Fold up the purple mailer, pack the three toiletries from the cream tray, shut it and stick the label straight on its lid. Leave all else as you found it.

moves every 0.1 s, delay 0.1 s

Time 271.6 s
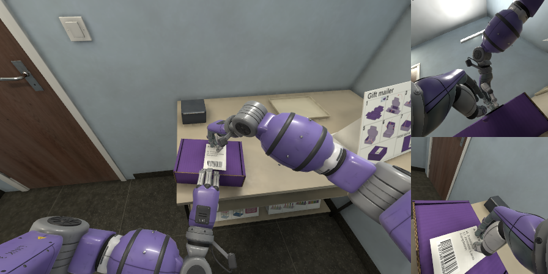C546 R511610344500600501443499582014t515533624i521561626m504562625r488561622e584567277 L508606308513538592495593463018t515470625i521437625m504437625r488436622e427592263

Rm500503502 L497531500495496501500e509506494
L497539501493495501500e510509490
L497537503493496501500e510508491
Ri501505501 L499525509495497500500
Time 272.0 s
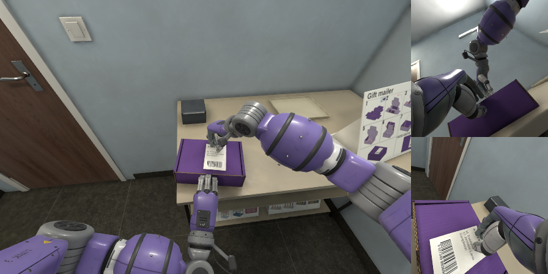C546 R511610344500600501443499582014t515533624i521562625m504562625r488561622e584567277 L507619308507544589497590456018t515470625i521437625m504437625r488436622e431595260

L500510516
R500508495494504497500 L501502514
R498507490489508494500
R496507483488509493500i500502501 Li500497501m500498501
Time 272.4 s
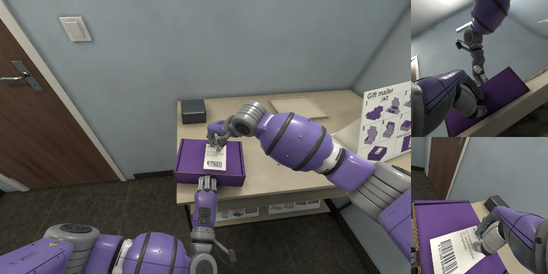C546 R511610343501600499445502584016t515533624i521564626m504563626r488561622e584566278 L506623312506547588498588453016t515470625i521439625m504439624r488436622e433596260

R497508478491508495500i500500501m500500501 Li500496501m500497501
R498508475493506497500i500498500
R499509473494504497500i500497500m501499500 Li500495502m500496502
R499510471495504497500i500495499m500498498 Li500494502
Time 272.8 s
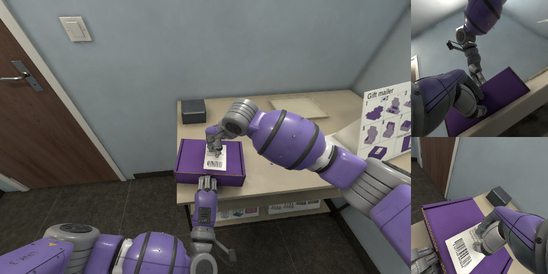C546 R510609336506599488456513589018t515533624i521567627m504564627r488561622e581566279 L506623312506547588498588453016t515470625i521440624m504439624r488436622e433596260

R499509471495504497500 Lm500495502
R499507473495504498500i500498500 L500500505i500494501
R498506474496504498500e502503497 Li500494501
R499505481497503498500 Li500494501m500496501
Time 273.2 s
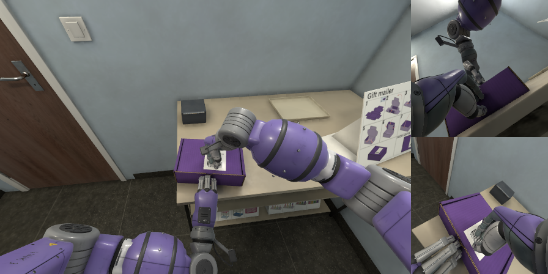C546 R509610324507598483462518591013t515533624i521560625m504561625r488561622e582569277 L506624312506547588498588453017t515470625i521438625m504437625r488436622e433596260

R500505491
Li500494502
Ri501502500 Lm500496502
R501504498t500498500i501505500m500501500r500502500 L499499502t500501500i500492501m500495502r500499500
